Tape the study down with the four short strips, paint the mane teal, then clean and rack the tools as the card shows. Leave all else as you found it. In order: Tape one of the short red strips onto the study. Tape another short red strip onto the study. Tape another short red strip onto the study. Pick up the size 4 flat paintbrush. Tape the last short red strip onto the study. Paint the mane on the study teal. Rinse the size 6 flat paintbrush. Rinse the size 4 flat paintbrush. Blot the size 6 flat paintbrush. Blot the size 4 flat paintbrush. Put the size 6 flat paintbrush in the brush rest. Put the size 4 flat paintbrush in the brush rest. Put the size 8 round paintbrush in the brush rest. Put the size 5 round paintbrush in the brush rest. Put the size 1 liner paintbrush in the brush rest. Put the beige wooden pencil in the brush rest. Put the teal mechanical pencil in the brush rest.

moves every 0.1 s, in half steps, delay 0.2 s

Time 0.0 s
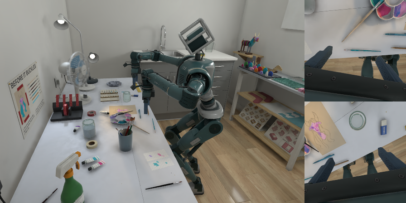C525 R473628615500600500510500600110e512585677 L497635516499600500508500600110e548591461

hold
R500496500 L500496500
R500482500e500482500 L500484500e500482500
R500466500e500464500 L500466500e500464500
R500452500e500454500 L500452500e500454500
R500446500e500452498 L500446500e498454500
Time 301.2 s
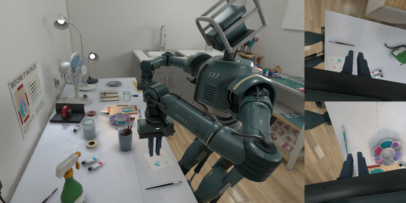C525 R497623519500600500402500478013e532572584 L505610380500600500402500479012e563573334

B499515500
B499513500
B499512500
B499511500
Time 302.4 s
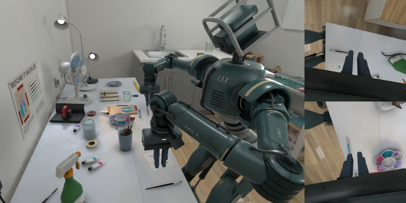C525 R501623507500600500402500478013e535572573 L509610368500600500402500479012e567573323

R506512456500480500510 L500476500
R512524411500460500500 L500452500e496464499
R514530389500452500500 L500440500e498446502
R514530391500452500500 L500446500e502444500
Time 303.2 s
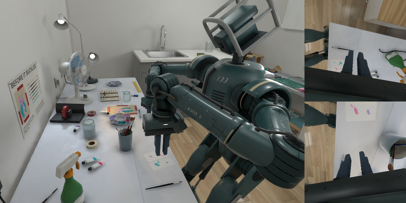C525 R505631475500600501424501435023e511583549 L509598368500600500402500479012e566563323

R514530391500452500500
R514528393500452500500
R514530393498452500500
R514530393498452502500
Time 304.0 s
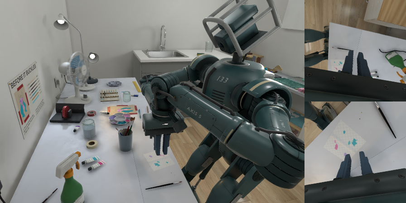C525 R510644429500600501485501401023e499591502 L509598368500600500402500479012e566562323

R512530392498452500500
R511528398498456502500
R508516436498472502500
R502504476
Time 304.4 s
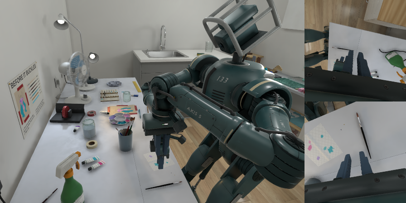C525 R513650406500600501519501402023e504592480 L509598368500600500402500479012e566562323

hold
R498500502
hold
hold
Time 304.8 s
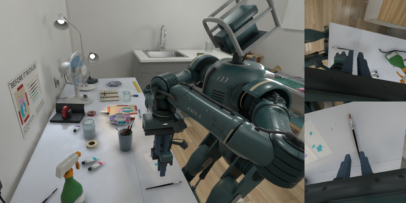C525 R514651403500600500524500403023e504592477 L509598368500600500402500479012e566562323

R508526499
R516550499
R521558498
R519552497
R513544498
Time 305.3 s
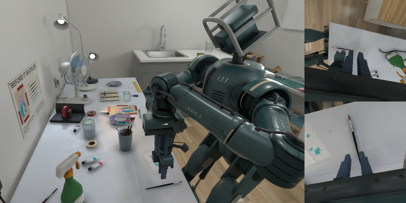C525 R516658403500600500524500403023e506596477 L509598368500600500402500479012e566562323

R504534499
R500528500
R500524500
R500514500
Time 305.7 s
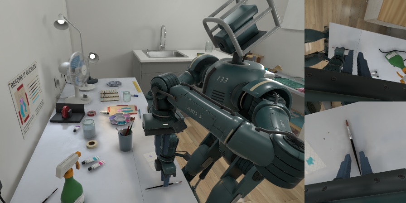C525 R518667403500600500524500403023e508600476 L509598368500600500402500479012e566562323

hold
hold
R500504500
R500506500
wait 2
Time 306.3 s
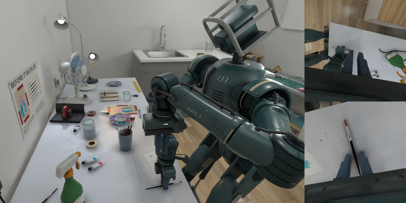C525 R518669403500600500524500403023e509601476 L509598368500600500402500479012e566562323

R500502500500500500478
R500500500
hold
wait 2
R500476500
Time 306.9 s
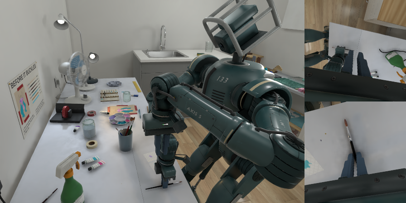C525 R518669403500600500524500403006e509601476 L509598368500600500402500479012e566562323

R500450502
R499434506
R499430516
R498420532
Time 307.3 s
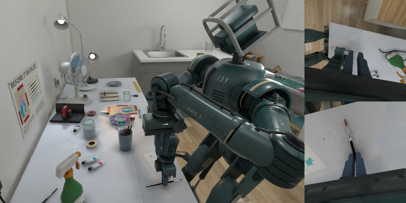C525 R518662403500600500524500403006e507597477 L509598368500600500402500479012e566562323

R497414550
R494420568
R491434582502498498500
R487444593
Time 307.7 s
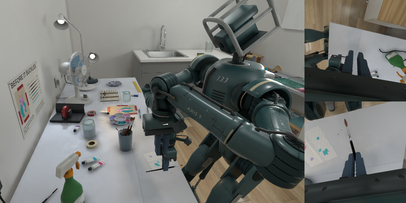C525 R518645411499600499524499403006e501589486 L509598368500600500402500479012e566562323

R484448599
R484450601
R484452601
R482452600
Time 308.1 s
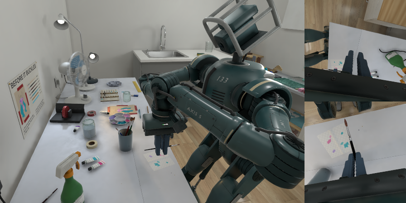C525 R515633431499600499524500403006e497584506 L509598368500600500402500479012e566562323

R482454600
R481456602
R481460602
R481464604
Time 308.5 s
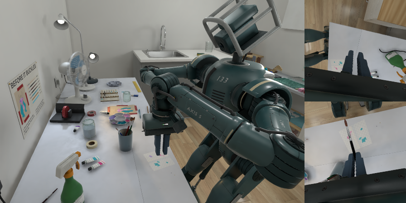C525 R511623452499600500524500403006e499578527 L509598368500600500402500479012e566562323

R481466604
R479468606
R479470606
R479470606
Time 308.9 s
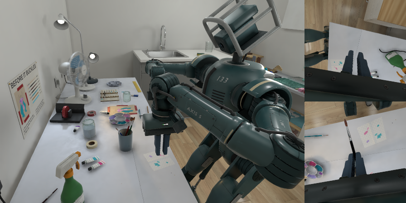C525 R507615474499600500524500403006e510574550 L509598368500600500402500479012e566562323

R479470604
R479470604
R480472598500500500500
R488482563
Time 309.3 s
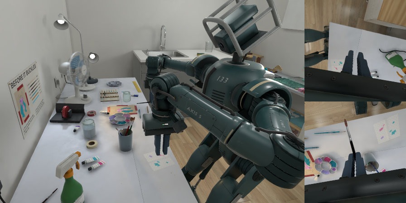C525 R503609496500600500525500403006e527570567 L509598368500600500402500479012e566562323

R496494524
hold
R498500498
hold
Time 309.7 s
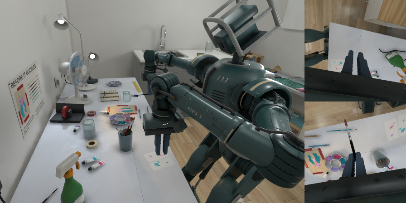C525 R501605507500600500524500403006e533569572 L509598368500600500402500479012e566562323

hold
R500504498 L500504500
R500516500e502510500 L500518500e500518500
R500534500e502526502 L500534500e500534500
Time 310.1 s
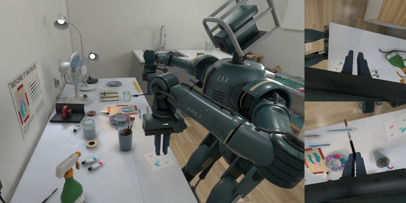C525 R501606507500600500524500403006e533569572 L509598368500600500402500479012e566562323

R500548500e502542500 L500548500e500546500
R500552500e502546500 L500550500e502548500
R500550500e502546500 L500550500e502548500
R500548500e500546500 L500548498e500546500
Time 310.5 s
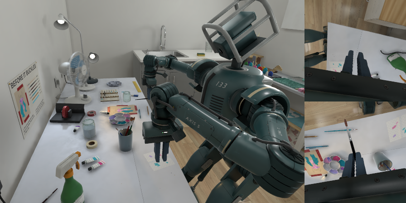C525 R501615507500600500524500403006e533576572 L509607368500600500402500479012e566571323

R500540500e500544500 L500540498e500542500
R500524500e498536500 L500524500e498534502
hold
hold
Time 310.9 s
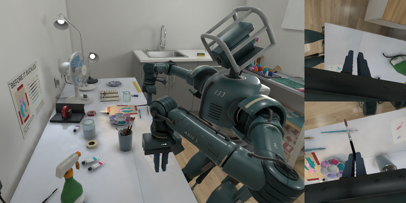C525 R501623507500600500524500403006e533585572 L509615368500600500402500479012e566580323

hold
hold
hold
L500502500 B500499500
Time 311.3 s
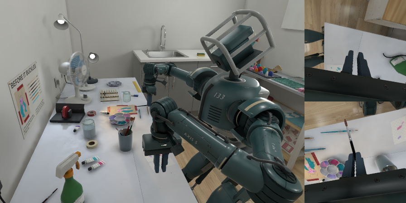C525 R501623507500600500525500403006e533586572 L509615368500600500402500479012e566580323

B502497500
B504492500
B505487500
B507483500
B509479500
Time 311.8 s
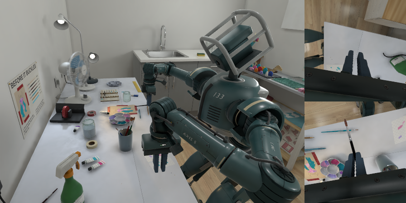C525 R499623509500600500524500403006e531586574 L508616370500600500402500479012e564580326

B511475500
B512472500
B513469500
B515467500
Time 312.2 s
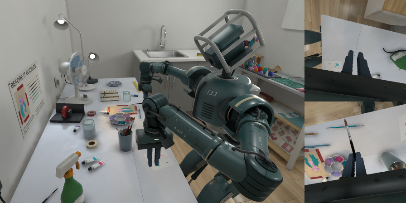C525 R493623517500600500524500403006e525586583 L502616378500600500402500479012e558580334

B516465500
B516463500
B516461500
B517461500
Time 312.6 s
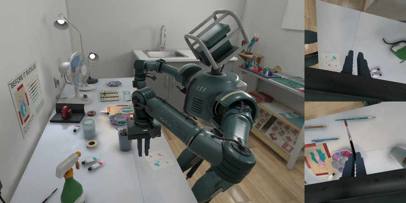C525 R485623528500600500524500403006e518586593 L494616389500600500402500479012e551580344

B517461500
B517462500
B516463500
B515464500
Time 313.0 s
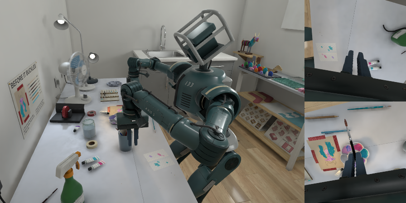C525 R473623544500600500524500403006e505586611 L482616405500600500402500479012e538580362

B515466500
B514469500
B512472500
B510475500
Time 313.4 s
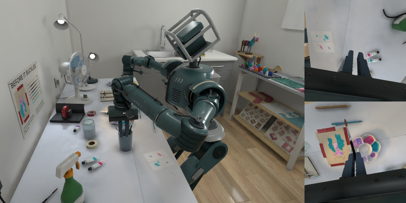C525 R464623558500600500524500403006e495586624 L472615418500600500402500479012e528580375

B509478500
B508482500
B506487500
B504492500
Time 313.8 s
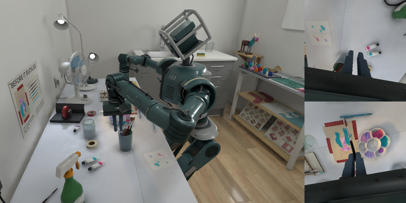C525 R457623567500600500524500403006e489586632 L466615428500600500402500479012e522580383

B502496500
hold
hold
R481512535500522500500
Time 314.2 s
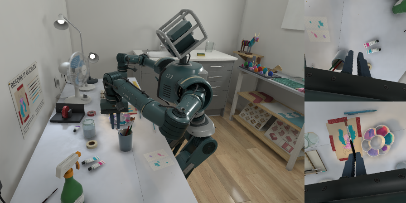C525 R455623569500600500524500403006e488586634 L464616430500600500402500479012e521580385

R460526572500544500500
R451534591500556500500
R451532589502556500500
R451532589502554500500
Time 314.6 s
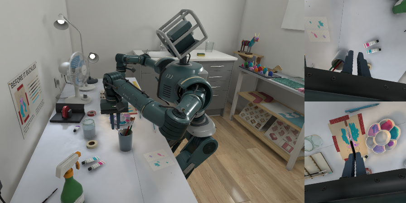C525 R450626579500600500504500400006e495586638 L464615430500600500402500479012e521580385

R451532589502554502500
R451532589502554502500
R449532588502554502500
R449532588500554500500
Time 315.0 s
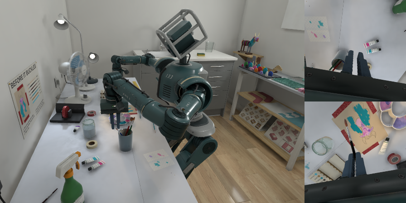C525 R440633598500600500465500407006e501586640 L464615430500600500402500479012e521580385

R451532589500554500500
R451532589502554502500
R450532586502554502500
R450532586502554500500
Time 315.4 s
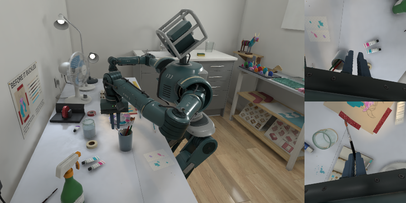C525 R429640617500600500431500428006e500587640 L464616430500600500402500479012e521580385

R450532586502554500500
R449532588502556502500
R452528583502552502500e453506477
R470518551502532500500e467500482
